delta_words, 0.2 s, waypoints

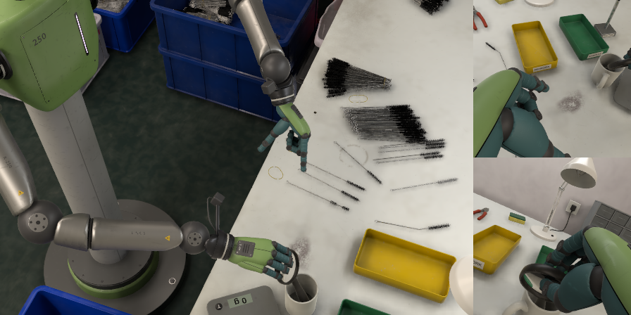R 56 1357 730, 59 80 9, 77 -53 -35, 7, tips 16 38 123, 22 60 125, 4 60 124, -12 58 122, -28 58 109. L 68 1298 982, -38 79 -49, -89 -16 43, 72, tips 15 12 123, 16 -105 124, 6 -44 74, -10 -40 66, -21 -39 60. Camera 2227, -3 80 60, 100 4 0

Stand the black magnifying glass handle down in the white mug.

R right 1 down 6 near 2 tipaway 0 close 7t498523489i498483493m500495498r500495498l500500500 L right 0 close 1t500500500i500500500m500501499r500500500l500500500
